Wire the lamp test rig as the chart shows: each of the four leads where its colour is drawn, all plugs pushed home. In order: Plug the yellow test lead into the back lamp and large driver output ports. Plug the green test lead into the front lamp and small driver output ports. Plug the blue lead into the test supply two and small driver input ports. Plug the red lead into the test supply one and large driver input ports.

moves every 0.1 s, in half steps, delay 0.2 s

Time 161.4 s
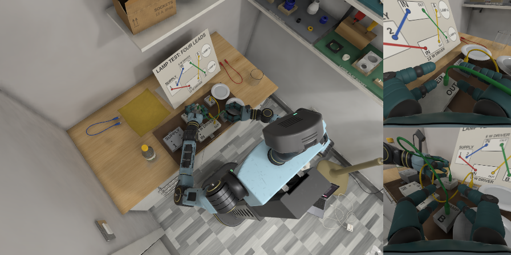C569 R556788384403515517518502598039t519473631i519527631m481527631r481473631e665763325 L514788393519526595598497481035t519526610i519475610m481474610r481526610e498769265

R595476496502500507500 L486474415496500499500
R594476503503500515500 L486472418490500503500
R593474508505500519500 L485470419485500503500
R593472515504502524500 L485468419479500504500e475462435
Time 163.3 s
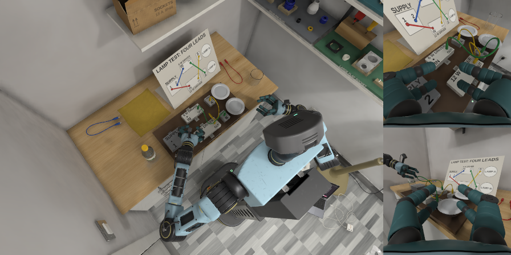C569 R600774389402489518518502598039t519473631i519527631m481527631r481473631e664757308 L506774353517550585598497482035t519526610i519474610m481474610r481526610e486751231

hold
hold
Rt500489500i500511500m500511500r500489500 L496486499497500500500t500496499i500504499m500504499r500497499
L490470500494500501500
L483442502486500502500r500497499
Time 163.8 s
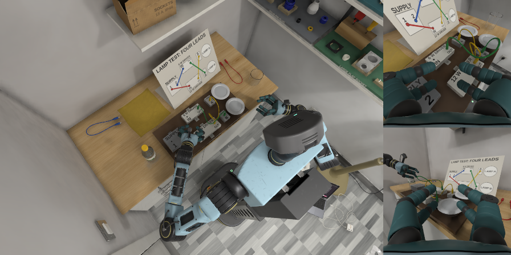C569 R600774390402489518518502598039t519472631i519527631m481527631r481473631e664757308 L506774354517550585598497482035t519526610i519474610m481474610r481526610e486751232

L475416506482500504500m500502499r500500499
L467394512482500504500r500498500
L461382520485502503500
L457380532492506501500
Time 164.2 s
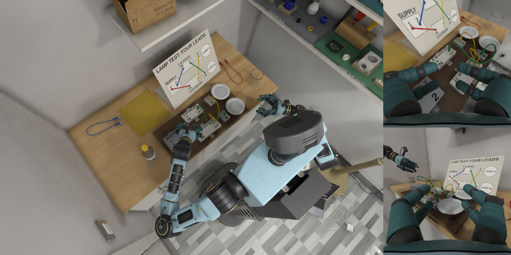C569 R600774390402489518518502598059t519462631i519538631m481538631r481463631e664757308 L502763354516557580598497483028t519522609i519478609m481478609r481523609e482748235

L451384543499508502500
L442394554510510500500
L436408559518510499500
L430440557531506496500
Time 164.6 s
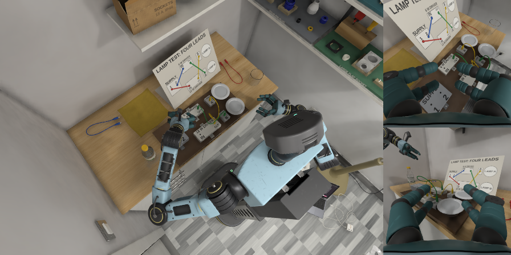C569 R600774390402489518518502598060t519462631i519538631m481538631r481463631e664757308 L494742361518561577598497479027t519522609i519478609m481478609r481521609e474744249

L429474541542500495500
R501498498 L447508506542490495500
L473526473537482496500
L493524461525482497500
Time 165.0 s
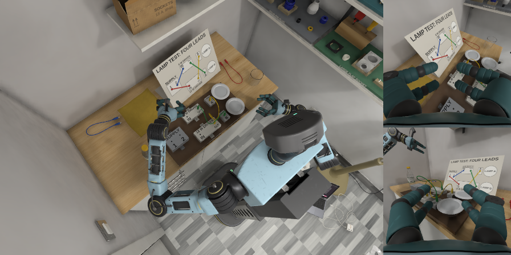C569 R600775390402489518518502598060t519462631i519538631m481538631r481463631e664757308 L482732370523545586597499475027t519522609i519478609m481478609r481521609e473745257

L502514466517486498500
L502504481
hold
hold
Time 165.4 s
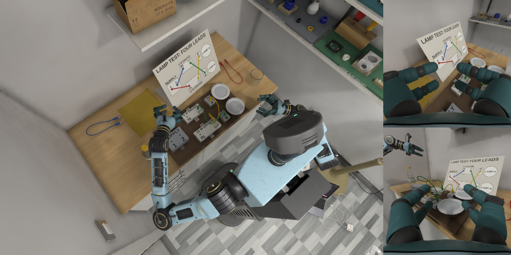C569 R600774389402489518518502598060t519462631i519538631m481538631r481463631e664757308 L479735365515531594599500485027t519522609i519478609m481478609r481521609e479749245

hold
hold
hold
hold
hold
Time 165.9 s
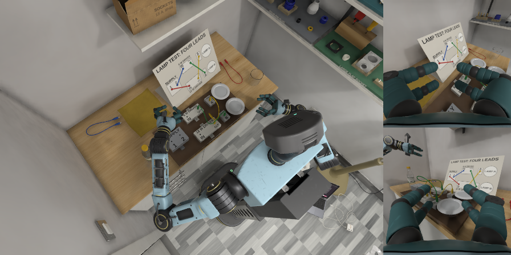C569 R600774390402489518518502598060t519462631i519538631m481538631r481463631e664757308 L479736365514531594599500485027t519522609i519478609m481478609r481521609e479750243

L504500498
hold
hold
R502498497
hold
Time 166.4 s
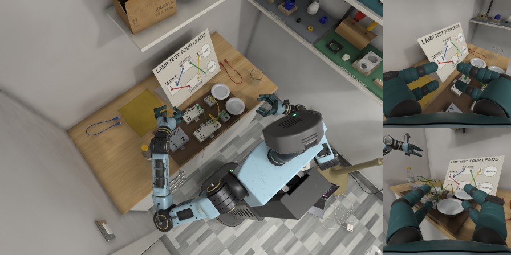C569 R600774390402489518518502598060t519462631i519538631m481538631r481463631e664757308 L480736364514531594599500485027t519522609i519478609m481478609r481521609e480750243

hold
B499502497
B497507490
R501500498 B495514479
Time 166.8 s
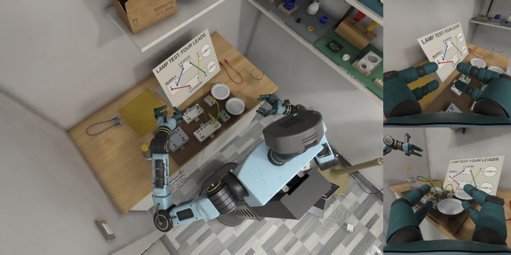C569 R600774390402489518518502598060t519462631i519538631m481538631r481463631e664757308 L480736364514531594599500485027t519522609i519478609m481478609r481521609e480750243

L498498493 B492521467
B490528456
B488534447
B486540438
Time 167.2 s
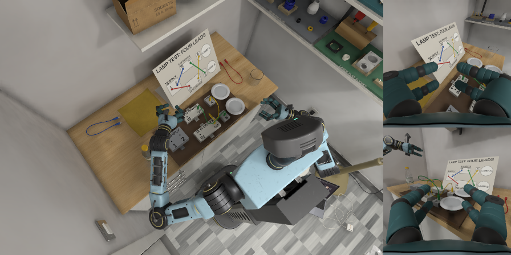C569 R605774383404489525525502597060t519462631i519538631m481538631r481463631e662757298 L483736367521531593597500478027t519522609i519478609m481478609r481521609e474750245

B485545432
B484548427
B484550423
B484551421
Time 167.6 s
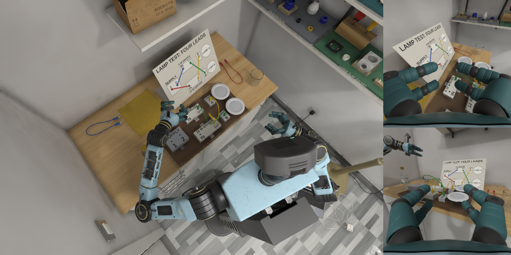C569 R612774362410489543543502590060t519462631i519538631m481538631r481463631e654757270 L489735369538531587591500460027t519522609i519478609m481478609r481521609e459750251

B484551422
B484549424
B484547428
B485543433
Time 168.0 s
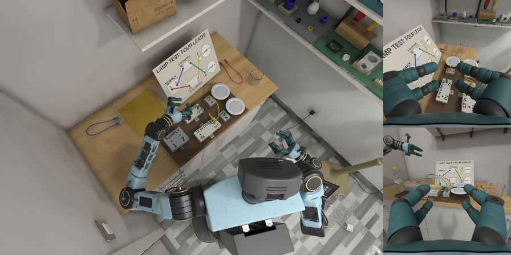C569 R616774335423489563563502578060t519462631i519538631m481538631r481463631e635757237 L498735371558531576579500439027t519522609i519478609m481478609r481521609e441750264

B487539440
B488533448
B490527458
B493520469
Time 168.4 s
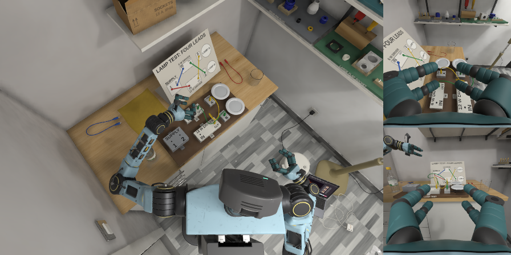C569 R614774313437489577577502564060t519462631i519538631m481538631r481463631e613757212 L505735371571531563566500425027t519522609i519478609m481478609r481521609e429750278

B495513480
B498506491
hold
hold
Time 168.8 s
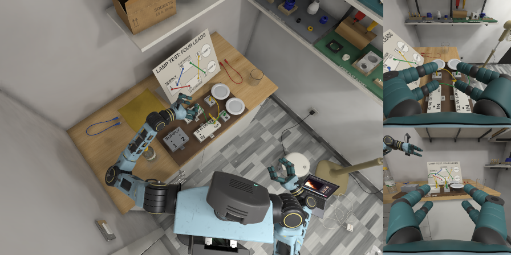C569 R612774304443489581582502557060t519462631i519538631m481538631r481463631e600757201 L508736371576531557560500420027t519522609i519478609m481478609r481521609e424750285

hold
hold
hold
L489498507500496500500
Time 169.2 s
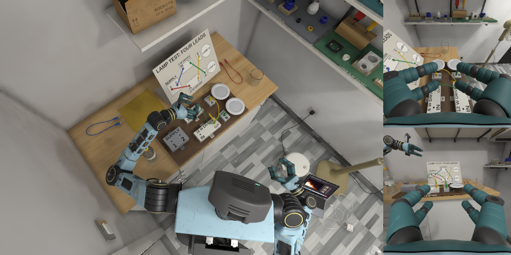C569 R612774304443489582582502557060t519462631i519538631m481538631r481463631e600757201 L509736372576531557560500420027t519522609i519478609m481478609r481521609e423750286

L477498523499490502500
L454496545498478503500
L431496565495468503500
L408496578495460503500
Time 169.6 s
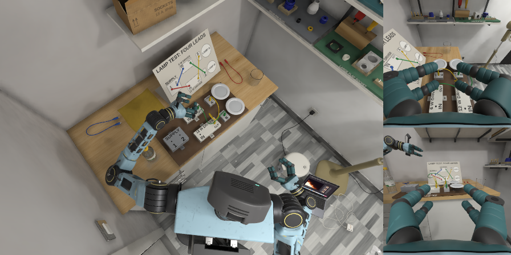C569 R612774304443489582582502557060t519462631i519538631m481538631r481463631e600757201 L506735374574532559563500422027t519522609i519478609m481478609r481521609e423749286

L393496584492456504500
L383496580490452503500
L378498574488448498500
L374500566488446496500
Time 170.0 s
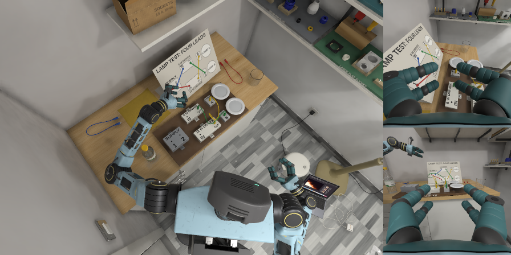C569 R612774304443489582582502557060t519462631i519538631m481538631r481463631e600757201 L490735389558536573579498439027t519522609i519478609m481478609r481521609e423748288

L372504559487444494500
L369506549485444493500
L365512541482442491500
L363516531479440488500e500488513
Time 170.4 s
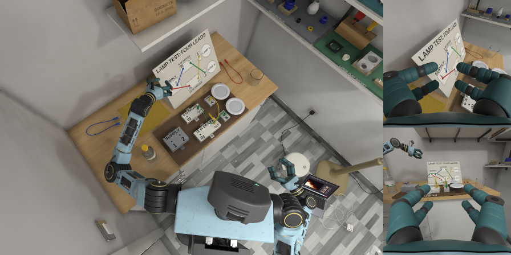C569 R612774304443489582582502557060t519462631i519538631m481538631r481463631e600757201 L466736401533541585594492467027t519522609i519478609m481478609r481521609e423746290

L360520522478438485500e499486514
L360528509477434484500
L363534496474432482500
L368544482471430479500
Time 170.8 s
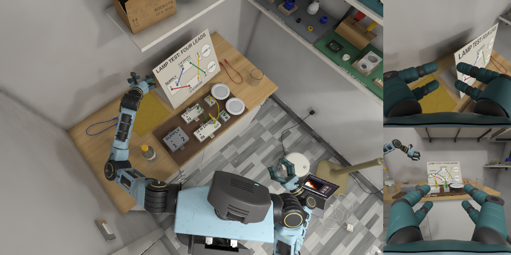C569 R612774304443489582582502557060t519462631i519538631m481538631r481463631e600757201 L441739407506551586598482504027t519522609i519478609m481478609r481521609e423744292

L374552472467426477500
L387564456464424474500e506490518
L400574443461422472500e506490518
L419588431458424472500
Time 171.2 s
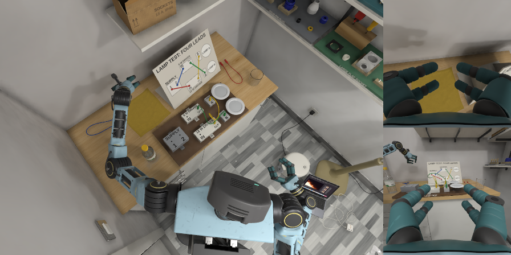C569 R612774304443489582582502557060t519462631i519538631m481538631r481463631e600757201 L417748404480567572584474547027t519522609i519478609m481478609r481521609e424743295

L438598423457426474500
L463608422457432476500
L478614421458438479500
L493616428462448483500
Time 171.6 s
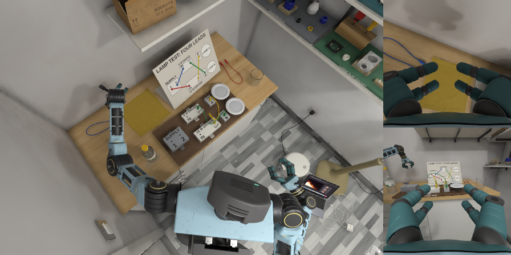C569 R612774304443489582582502557060t519462631i519538631m481538631r481463631e600757201 L402765392468586541549478585027t519522609i519478609m481478609r481521609e425742297

L500610439467456487500
L503588454475468490500
L505558468484480495500
L504528482491490498500
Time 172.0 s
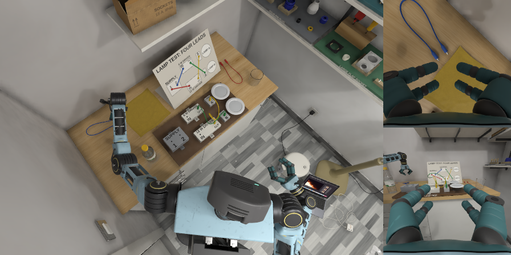C569 R612774304443489582582502557060t519462631i519538631m481538631r481463631e600757201 L400785380470595511518495598027t519522609i519478609m481478609r481521609e429746299

hold
hold
hold
hold
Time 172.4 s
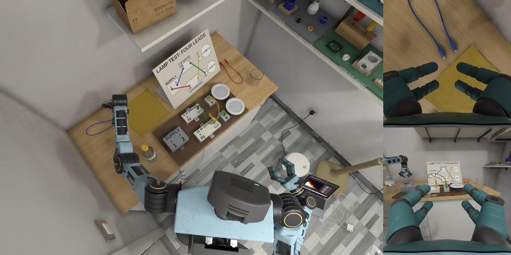C569 R612774304443489582582502557060t519462631i519538631m481538631r481463631e600757201 L401791377471596504512500599027t519522609i519478609m481478609r481521609e431747300

hold
L494504495
L485510493500498500500
L471524492500496500500
L457536489500492500500
L449548487500488500500
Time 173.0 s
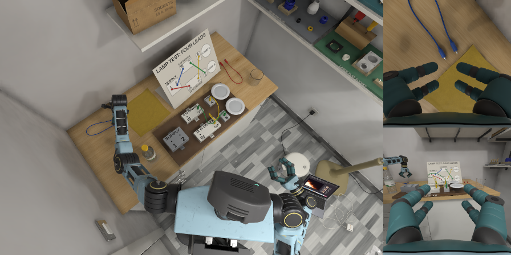C569 R612774304443489582582502557060t519462631i519538631m481538631r481463631e600757201 L400792376471596503512500599027t519522609i519478609m481478609r481521609e431747300

L447554486502484501500
L456558488502486501500
L465560490502488501500
L479548494
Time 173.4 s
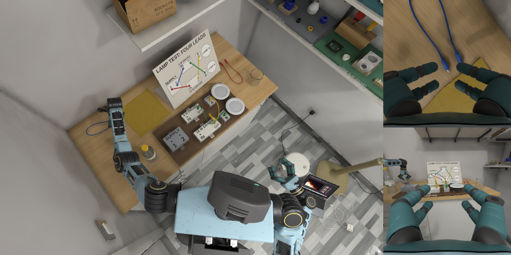C569 R612774304443489582582502557060t519462631i519538631m481538631r481463631e600757201 L391800375471596501505501600027t519522609i519478609m481478609r481521609e432746302

L491534495502496501500
hold
hold
hold
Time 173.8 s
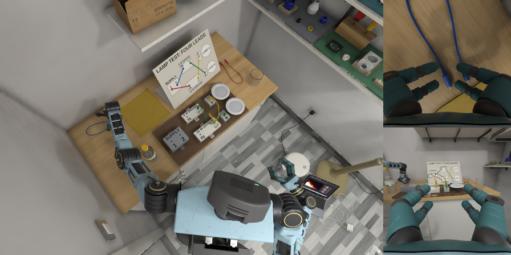C569 R612774304443489582582502557060t519462631i519538631m481538631r481463631e600757201 L386809374471596499499500600027t519522609i519478609m481478609r481521609e434745305

hold
hold
L503498500
L502498501
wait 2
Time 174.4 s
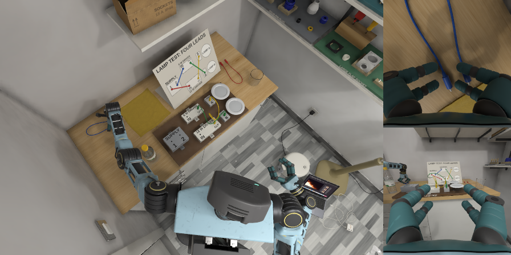C569 R612774304443489582582502557060t519462631i519538631m481538631r481463631e600757201 L386810373471596500499500600027t519522609i519478609m481478609r481521609e434745305

hold
L502506497
L502512497
L502514497
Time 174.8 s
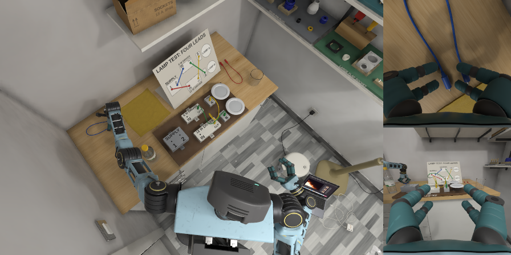C569 R612774304443489582582502557060t519462631i519538631m481538631r481463631e600757201 L386810374471596500499500600027t519522609i519478609m481478609r481521609e434744306

L501512498
L500510497
hold
hold
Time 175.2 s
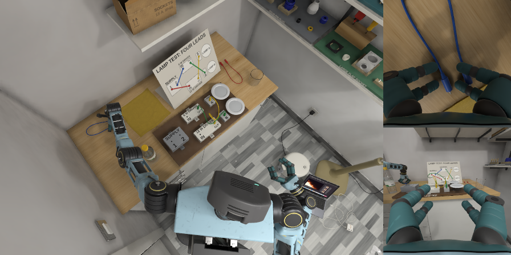C569 R612774304443489582582502557060t519462631i519538631m481538631r481463631e600757201 L386813374471596500499500600027t519522609i519478609m481478609r481521609e435744306

hold
Lt500495500i500505500m500505500r500495500
hold
Lt500495500i500505500
Lt500495500i500505500m500504501r500496501
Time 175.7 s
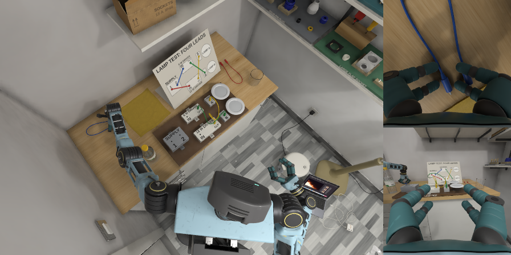C569 R612774304443489582582502557060t519462631i519538631m481538631r481463631e600757201 L386813374471596500499500600023t519519609i519480609m481480608r481519609e435744307

Lt500495500i500505500m500504501r500496501
Lt500495500i500505500m500504501r500496501
Lt500495500i500505500m500504501r500496501
Lt500495500i500505500m500499500r500501500
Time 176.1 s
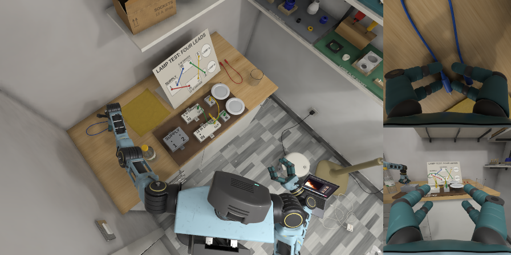C569 R612774304443489582582502557060t519462631i519538631m481538631r481463631e600757201 L386813374471596500499500600011t519513609i519486609m481485609r481514609e435744307

Lt500495500i500505500m500499500r500501500
Lt500495500i500505500
L501502498t500496500i500505500
Lt500500499i500501499m500502500r500498500
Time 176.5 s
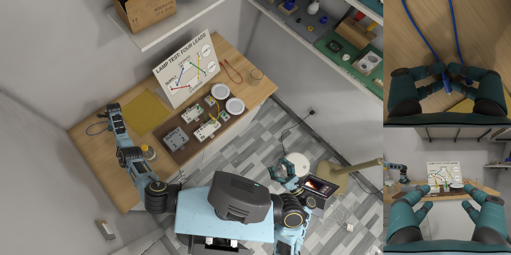C569 R612774304443489582582502557060t519462631i519538631m481538631r481463631e600757201 L386813374471596500499500600000t519507609i519492609m481486608r481514608e435744307

Li500501498
Lt500499498i500502497m500504499r500496499
Lt500498499
Li500502499
hold
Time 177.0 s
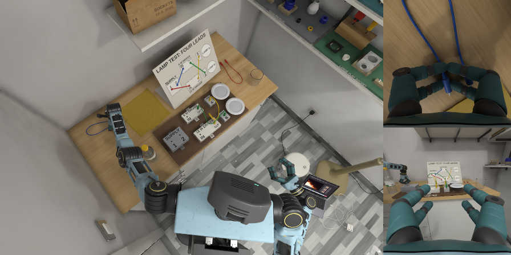C569 R612774304443489582582502557060t519462631i519538631m481538631r481463631e600757201 L387813374471596500499500600000t519507609i519493609m481487608r481513608e435744307

hold
L502500497498502499500
L504500495499504494500
L509500492500508487500
L514502488499510482500
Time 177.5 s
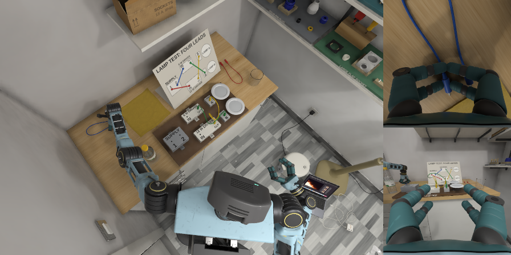C569 R612774304443489582582502557060t519462631i519538631m481538631r481463631e600757201 L387813374471596500499500600000t519506609i519493609m481487608r481512608e435744307

L522502485499514476500
L528502481498516473500
L532502479499512476500
L530502478498508483500e485516470
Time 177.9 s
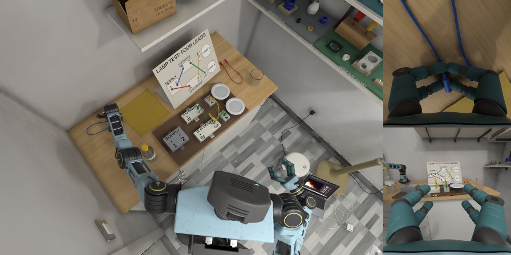C569 R612774304443489582582502557060t519462631i519538631m481538631r481463631e600757201 L389814372481598500505501600000t519506609i519493609m481487608r481512608e434744305

L525500481499504492500t500498499i500503498m500503498r500496498e486518469
L518500484i500504498m500504498e491514475
Le497508488
hold
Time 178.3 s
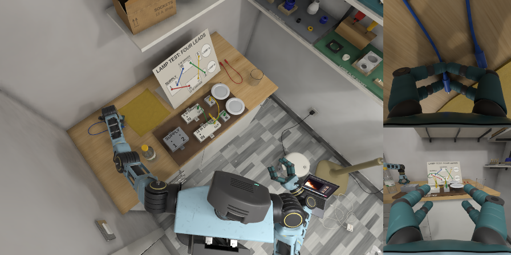C569 R612774304443489582582502557060t519462631i519538631m481538631r481463631e600757201 L394814369492600500512501599000t519506609i519493609m481487608r481512608e432747301

hold
L501500498
hold
hold
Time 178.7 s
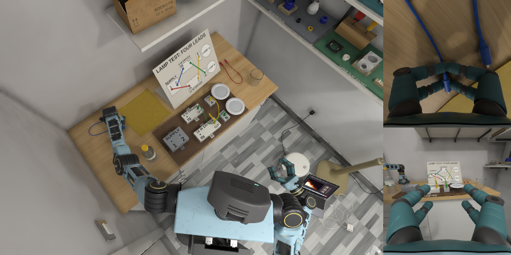C569 R612774304443489582582502557060t519462631i519538631m481538631r481463631e600757201 L396814368493600500512501599000t519506609i519494609m481488608r481512608e431748299

hold
Lt500500499i500501499m500502499r500498499
Lt500507500i500494500m500498500r500502500
Lt500512501i500488501m500494501r500506501
Lt500512501i500487501m500493501r500507501
Li500488501m500493501r500507501
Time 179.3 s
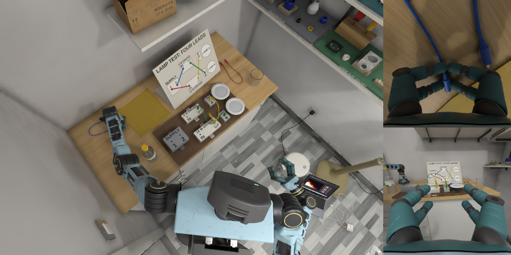C569 R612774304443489582582502557060t519462631i519538631m481538631r481463631e600757201 L396814368493600500512501599002t519509609i519492608m481487608r481513609e431748299

Li500491500r500505500
Lr500504500
L501500498m500498500r500503500
hold
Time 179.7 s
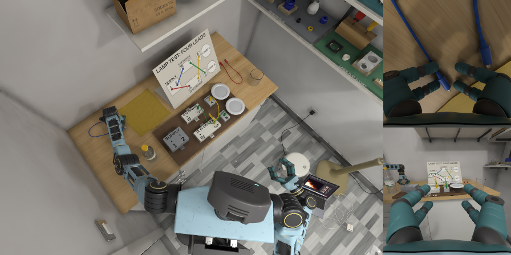C569 R612774304443489582582502557060t519462631i519538631m481538631r481463631e600757201 L396814368493600500512501599025t519519610i519479609m481480609r481520609e431748299

Li500500501
L501496498
L501492498i500502501r500500501
Lm500501500
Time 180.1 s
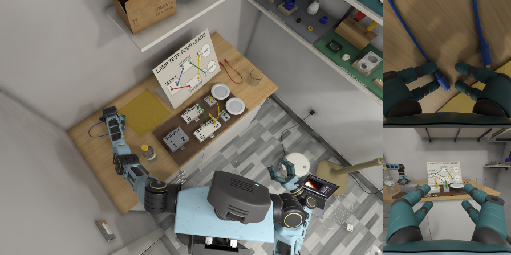C569 R612774304443489582582502557060t519462631i519538631m481538631r481463631e600757201 L396814368493600500512501599026t519519610i519477609m481479609r481521609e431748299

L500494497i500503500r500498500
hold
Lm500501500
L501498498
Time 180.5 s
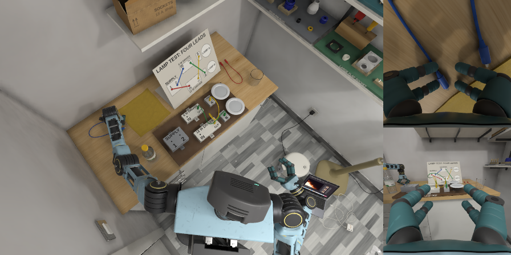C569 R612774304443489582582502557060t519462631i519538631m481538631r481463631e600757201 L396813368493600500512501599024t519519610i519479609m481479609r481521609e431748299

hold
hold
L501492498500496500500
L501482496500490500500
L499472492501476498500
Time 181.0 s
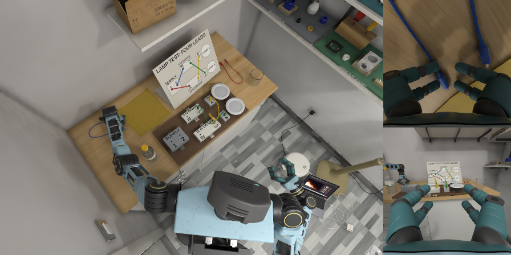C569 R612774304443489582582502557060t519462631i519538631m481538631r481463631e600757201 L396813368493600500512501599023t519519610i519480609m481480609r481520609e431748299

L498464486503458500500
L498474480501446498500
L498492480500444500500e515518497
L500512484500458500500e528522507
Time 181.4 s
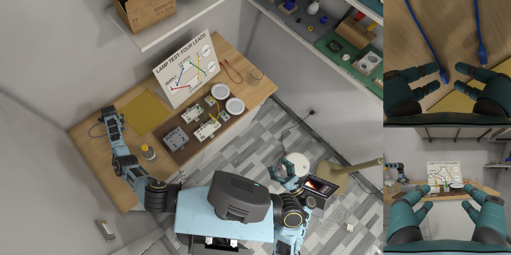C569 R612774304443489582582502557060t519462631i519538631m481538631r481463631e600757201 L395809367493600500498500600023t519519610i519480609m481480609r481520609e430749297

L500520490e524518509
L502518494
L500508497499498502500
hold
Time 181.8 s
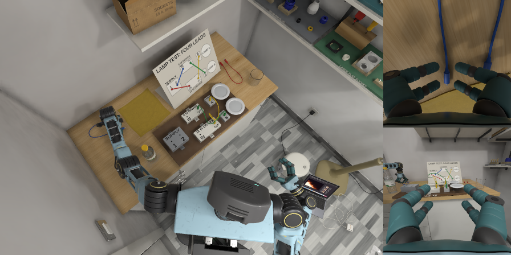C569 R612774304443489582582502557060t519462631i519538631m481538631r481463631e600757201 L395810364494600499471499596023t519519610i519480609m481480609r481520609e433752297

L501500498
hold
hold
hold
L500504497500502500500
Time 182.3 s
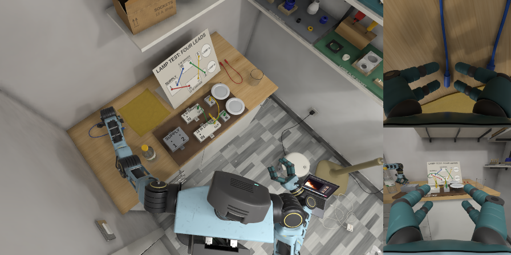C569 R612774304443489582582502557060t519462631i519538631m481538631r481463631e600757201 L395811364493600498470500596023t519519610i519480609m481480609r481520609e434752297

L501510496
L501514496
L501516498
L501512498
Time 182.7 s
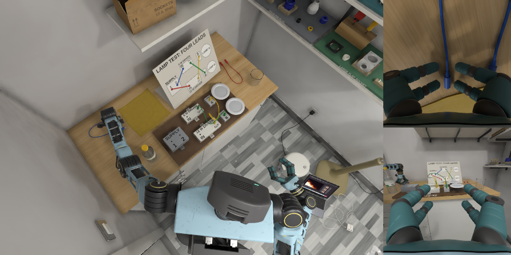C569 R612774304443489582582502557060t519462631i519538631m481538631r481463631e600757201 L395813364493600498471500596023t519519610i519480609m481480609r481520609e434752298

L501506498
hold
hold
Lt500495500i500505500m500504501r500496501
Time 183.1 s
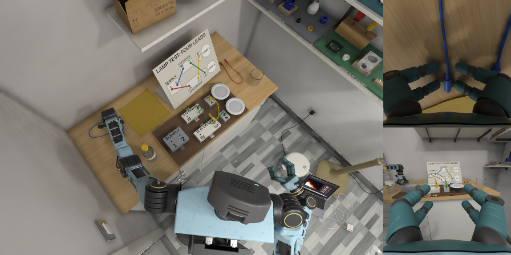C569 R612774304443489582582502557060t519462631i519538631m481538631r481463631e600757201 L395814364493600498471500596023t519519610i519480609m481480608r481520609e434752298

hold
Lt500495500i500505500m500504501r500496501
Lt500495500i500505500m500504501r500495501
Lt500495500i500505500m500505501
Lt500495500i500505500r500495501
